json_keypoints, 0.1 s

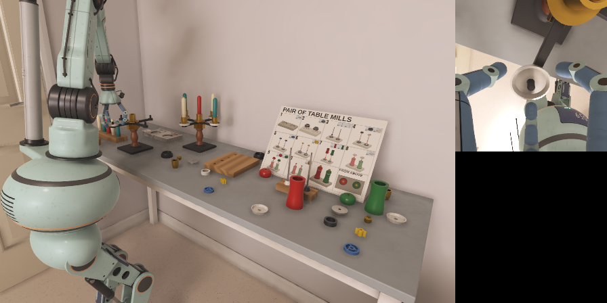R 235 263 159, 0 -2 -100, -14 -99 2, 70, tips 0 -43 146, 37 21 146, -37 22 146. Base. Camera -415 -940 475, 74 58 -33, 63 -78 3
{"arm": {"points": [234.5, 264.8, 279.4, 241.1, 307.1, 158.7, 228.9, 218.2, 160.2], "thumb": [0.0, -42.6, 146.4], "index": [37.2, 21.4, 146.4], "middle": [-37.2, 21.6, 146.2]}, "base": [0.0, 0.0, 0.000]}

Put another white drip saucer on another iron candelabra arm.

{"arm": {"points": [234.4, 264.8, 288.9, 241.1, 307.4, 168.2, 228.9, 217.8, 169.7], "thumb": [0.0, -42.8, 146.4], "index": [37.6, 21.8, 146.4], "middle": [-37.6, 21.8, 146.2]}, "base": [-0.1, 0.1, 0.000]}
